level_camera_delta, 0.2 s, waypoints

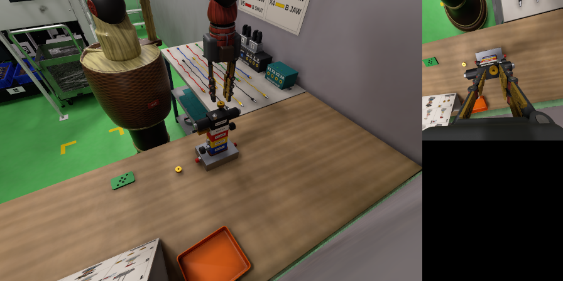R 29 355 521, 1 100 -1, 95 0 31, 34. Base. Camera 650, 0 74 67, 100 0 0

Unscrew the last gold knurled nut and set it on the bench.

R501501499500500500500 B501500500
